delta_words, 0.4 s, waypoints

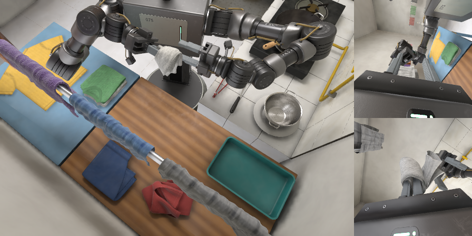R -40 540 425, 81 0 -58, 44 64 62, 4. L 12 583 486, -89 0 46, -3 100 -7, 53. Base. Camera 1751, -1 93 38, 100 1 0

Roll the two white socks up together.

R right 0 tipaway 0 close 4 L right 14 up 3 away 13 tipaway 3 ccw 3 tipright 2 open 37 B500500500
